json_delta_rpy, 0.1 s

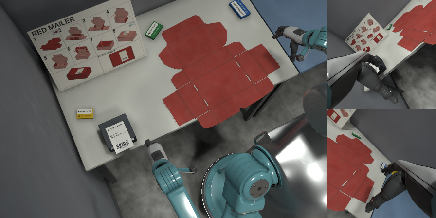R 417 -225 1004, 0 0 -100, 100 0 0, 96, tips 15 -12 123, 21 106 124, 4 106 125. L 255 400 950, 0 0 -100, -100 0 0, 96, tips 15 12 123, 21 -106 124, 4 -106 125. Base. Camera 36 489 2122, 31 -15 -94, -44 -90 0

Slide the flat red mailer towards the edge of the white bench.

{"base": {"forward": 1.6, "left": -8.1, "turn_left": -0.5}}
